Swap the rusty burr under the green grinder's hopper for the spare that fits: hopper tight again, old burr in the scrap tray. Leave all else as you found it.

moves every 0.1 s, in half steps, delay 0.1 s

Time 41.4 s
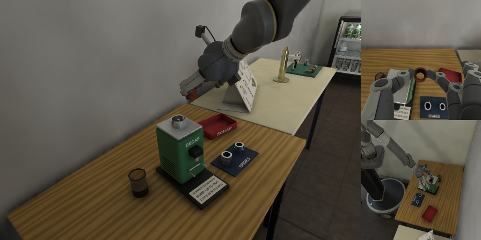C530 R508570417448569551569498572027t500473675i530601673m500523677r470600675e593449337

R540570573500502498500i500495502r500499500
R537576567
R535578565502500498500i500496502r500498500
R537578567r500497501
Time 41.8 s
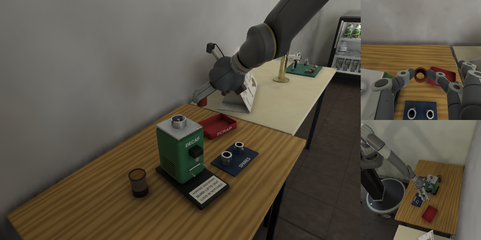C530 R516586433450570551569497572027t500473675i530597675m500523677r470598675e598463354

R539578567
R539574567500502498500
R537568567
R535564565502500498500
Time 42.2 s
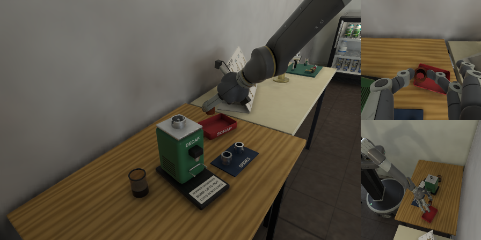C530 R525603448451570551569496572027t500473675i530595676m500523677r470596676e604479367

R532556557
R523546542
R512532523
R507520509500502498500
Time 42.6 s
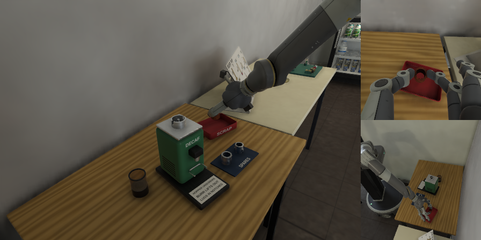C530 R530614458451570552569495572027t500473675i530595676m500523677r470596676e609492374

R502508502
R498500500
hold
hold
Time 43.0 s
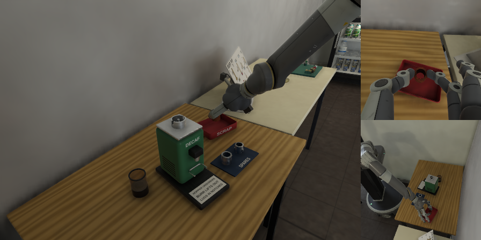C530 R531615458452571552570495571027t500473675i530595676m500523677r470596676e608492374

hold
R500506500
R500514500
R498526500
R498534500
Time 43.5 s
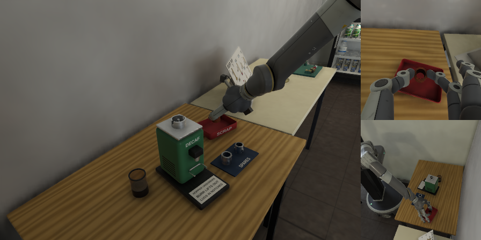C530 R530618459452571552570495571027t500473675i530595676m500523677r470596676e607495375

R498536498
R500528500
R500518500
R500510500
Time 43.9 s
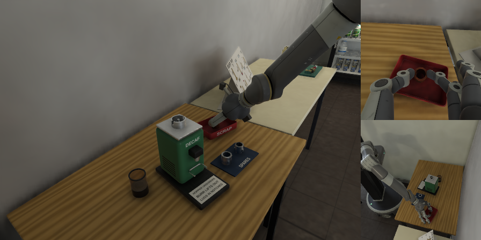C530 R530625459452571552570495571027t500473675i530595676m500523677r470596676e607500377

R500504498
R500502498
hold
hold
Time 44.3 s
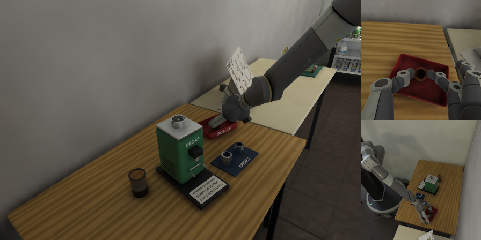C530 R530625458452571552570495571027t500473675i530595676m500523677r470596676e607500377

Rt500521492m500469487r500499500
Rt500507498m500489497
Rt500499500m500501500r500501500
Rt500498500m500502500r500501500
R500502500t500497500m500502500
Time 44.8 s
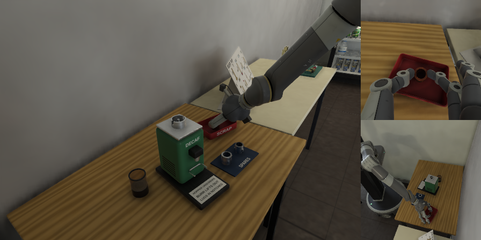C530 R530625458452571552570495571030t500472675i530595676m500526678r470596676e607500377

hold
Rt500495500i500502499m500503499r500502499
R500496500t500490501i500515492m500509500r500515492
R500488500t500492500i500519489r500517490
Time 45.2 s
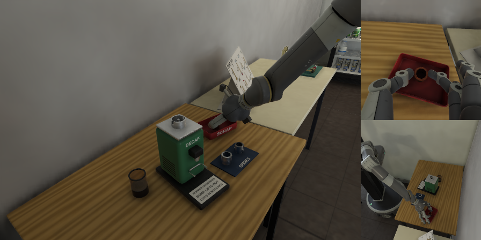C530 R530626458452571552570495571036t500469675i530596676m500528677r470597675e607500377

R500476500500498500500i500519488m500506501r500516490
R500466494500494500500t500498500i500516489r500514489
R506460476500482502500i500512491r500512491
R512456455498470502500i500508494r500509493
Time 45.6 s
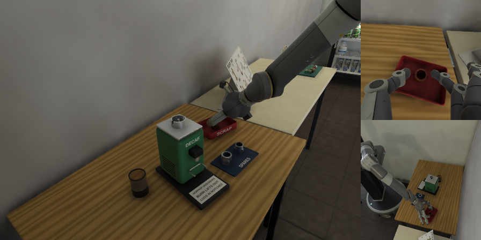C530 R530620457450571550567495574050t500462675i530619662m500536678r470617663e613496376

R517460439498464502500i500503497r500505496
R518466431498462504500
R520474427498460504500
R522478428498460504500i500501499
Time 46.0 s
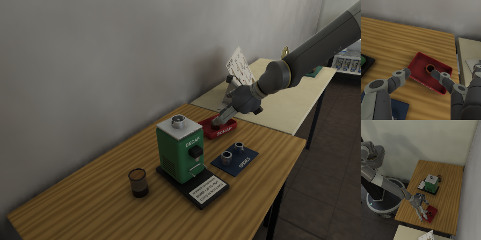C530 R533612443438571534545496589051t500462676i530624658m500536678r470624657e638500373

R520486423498460504500e614570477
R520490421498460504500e598574476
R520494423496460504500e578570476
R514498423496460504500e560562479
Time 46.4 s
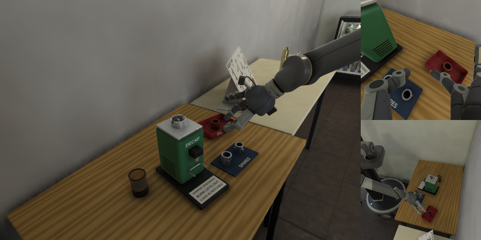C530 R538609426430570514518497598051t500462676i530624657m500536678r470624657e658512368

R510506425498462504500e539552485
R506512430496466504500e523544492
R500516450496474502500e506538500
R494518471498482502500
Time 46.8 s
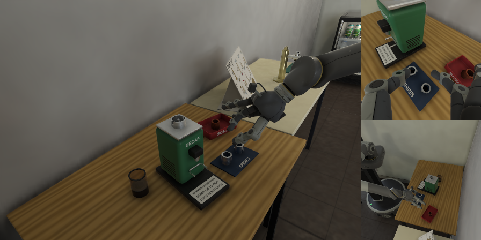C530 R539610410427569494491499600051t500462676i530624657m500536678r470624657e664521365

R495514486498488502500
R496508494
R498504498500498500500
hold
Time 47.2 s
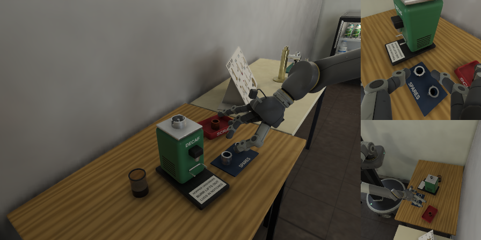C530 R538613407427568488484500599051t500462676i530624657m500536678r470624657e664525366

hold
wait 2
R496508498t500502500m500496499
R492518497t500509498i500496504m500485496r500496503
R484532495t500503500i500500501m500494499r500499500
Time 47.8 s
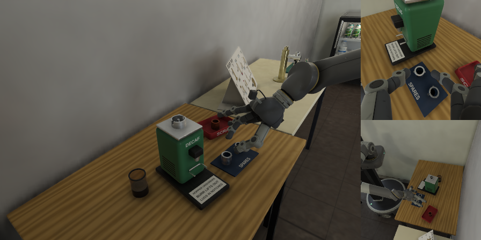C530 R538614406428568488484500599048t500463676i530624657m500534678r470624657e663526367

R480544494t500511498i500495504m500484496r500496504
R482542495t500498501i500502498m500507502r500503498
R486530495i500503497
R494518500i500505496r500502498
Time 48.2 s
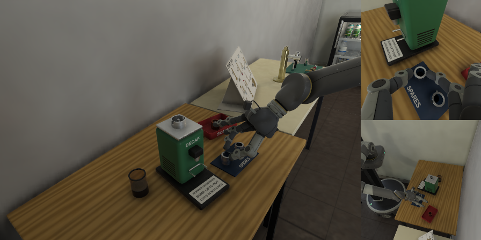C530 R534623405427568488484500599033t500469675i530619662m500525676r470623659e659531369

R498510500i500505496
Ri500504496
R498500498i500502498r500503497
Rt500504500m500496500r500503497
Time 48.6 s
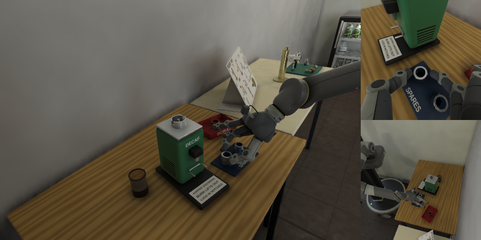C530 R533625405428568488484500599044t500465676i530623659m500533678r470622660e659532369

Rt500511500m500488500
Rt500511500
Rt500503500i500502498m500495499r500502498
Rt500511496i500499500m500483493r500500499
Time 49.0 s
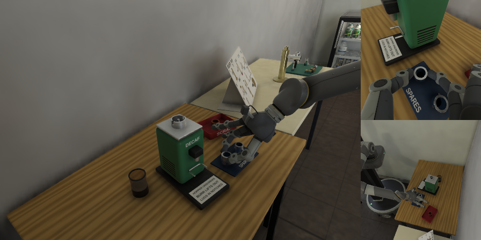C530 R533625405428568488484500599031t500472676i530622659m500526679r470622660e659531369

Rt500522491i500496503m500467485r500497503
Rt500528487i500494505m500460479r500494505
Rt500527488i500494504m500461480r500493505
Rt500528488i500495503m500459479r500493505
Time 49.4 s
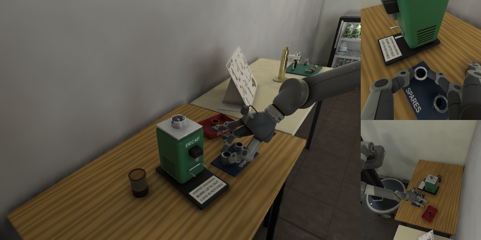C530 R533625405428568488484500599028t500473675i530614666m500524677r470617664e659532369

Ri500496503r500494504
Rr500493504
R500496500i500502499r500493504
R500488500r500493504
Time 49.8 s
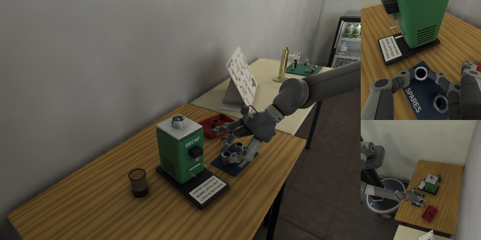C530 R533625405428568488484500599028t500474675i530608670m500525677r470608670e659531369

R500474500r500493504
R500454498500510498500r500493503
R500436498502520498500e511430491
R498430496504524498500r500496502
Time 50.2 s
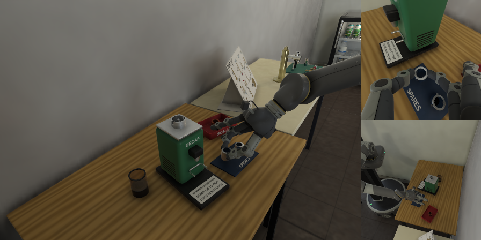C530 R533617405428569492489500599028t500474675i530608670m500525677r470599674e660521368

R496428496504526500500r500496502
R493432493504526500500e477386484
R489438493506524498500e459380483
R487446493508522497500
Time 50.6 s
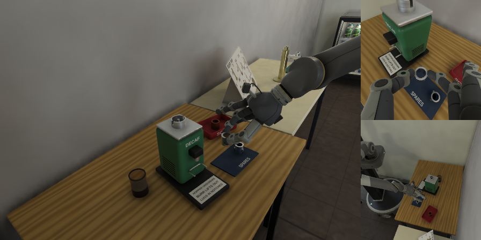C530 R532602405428569509509496600028t500474675i530608670m500524677r470595676e655496365

R485448493508520499500
R483446493506520498500
R483446493508520499500e411392455
R479446492508522499500e412404449
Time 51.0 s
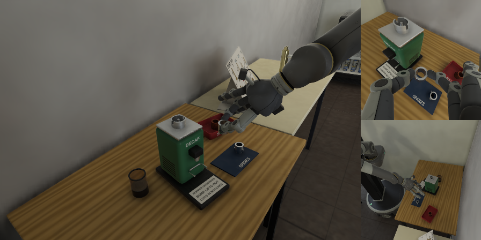C530 R529590404432569525525490596028t500474675i530608670m500525677r470595676e636469357

R473442490508524501500e408412442
R465438487508526501500e399416432
R457440485506528500500e396424423
R451446484502530502500e402442424
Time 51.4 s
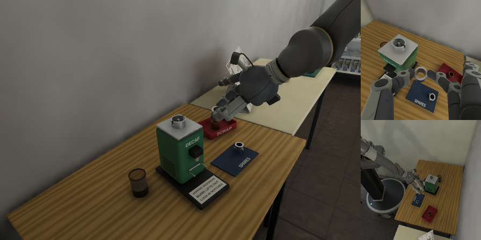C530 R522578402438567541543485589028t500474675i530608670m500524677r470595676e615451343

R447452484498528504500e413456431
R445458484496526506500e428470444
R441470481494526506500e441484461
R441482481492526505500e444494471
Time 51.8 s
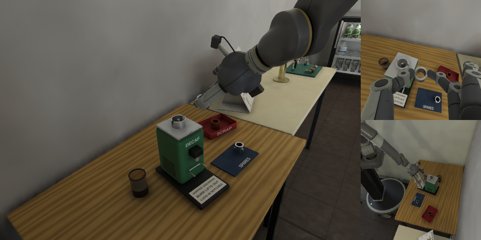C530 R510567399446566552561489578028t500474675i530608670m500524677r470595676e599444331

R439496483490526505500e437502479
R439512481490526505500
R453524484492522503500
R477528492496516502500e456516502
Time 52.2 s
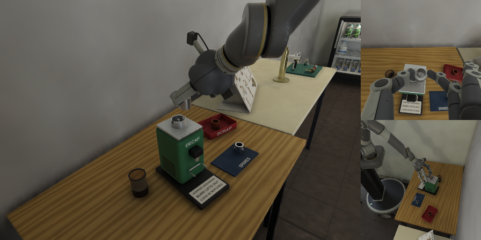C530 R497568395453568557576497565028t500474675i530608670m500524677r470594676e586446328

R494524498e473512506
R498514498500502500500e489508507
R500506500e498504506
hold
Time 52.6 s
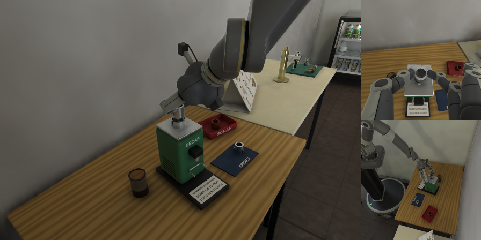C530 R495573394456568559579498561028t500474675i530608670m500524677r470594676e582448330

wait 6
R500500498
R500502496
R498504496
R498506498
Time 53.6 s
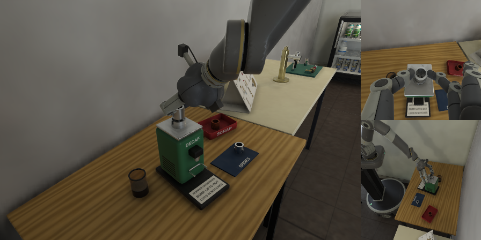C530 R495573394456568558579498561028t500474675i530608670m500525677r470594676e582448330

R500508500
R502510500
R502510500
R500510500
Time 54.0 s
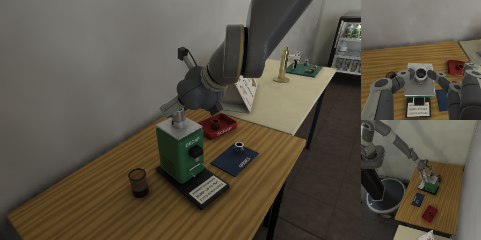C530 R495575394456568559579498561028t500474675i530608670m500524677r470594676e581450332

R500508498
R500508498
R502508500
R502510500
